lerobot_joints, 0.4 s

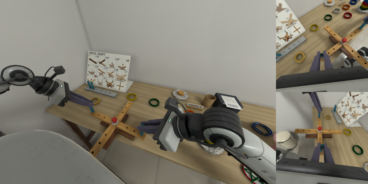R joints 58 17 -64 121 -114 71 5, 331 139 144, 4 72 -69, 100 -5 0, 14. L joints 86 130 -85 132 -72 58 -25, 300 440 145, 52 -23 -83, -40 -92 1, 14. Torso joints 299. Base. Head 31 39. Camera 143 44 499, 66 41 -63, 52 -85 0
{"right_j1.pos": 58.2, "right_j2.pos": 17.5, "right_j3.pos": -63.9, "right_j4.pos": 121.2, "right_j5.pos": -113.8, "right_j6.pos": 71.3, "right_j7.pos": 4.6, "right_grip.pos": 11, "left_j1.pos": 85.9, "left_j2.pos": 130.0, "left_j3.pos": -84.6, "left_j4.pos": 132.3, "left_j5.pos": -72.5, "left_j6.pos": 58.2, "left_j7.pos": -24.9, "left_grip.pos": 11, "t1.pos": 298.8, "forward.pos": 0.0, "left.pos": 0.0, "turn_left.pos": 0.0, "pan.pos": 31.5, "tilt.pos": 38.9}

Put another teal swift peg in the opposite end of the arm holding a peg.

{"right_j1.pos": 58.0, "right_j2.pos": 16.8, "right_j3.pos": -65.6, "right_j4.pos": 120.0, "right_j5.pos": -115.1, "right_j6.pos": 71.8, "right_j7.pos": 4.7, "right_grip.pos": 0, "left_j1.pos": 85.1, "left_j2.pos": 128.9, "left_j3.pos": -87.5, "left_j4.pos": 132.2, "left_j5.pos": -75.4, "left_j6.pos": 56.1, "left_j7.pos": -24.2, "left_grip.pos": 0, "t1.pos": 295.7, "forward.pos": 0.0, "left.pos": 0.0, "turn_left.pos": 0.0, "pan.pos": 31.4, "tilt.pos": 39.0}
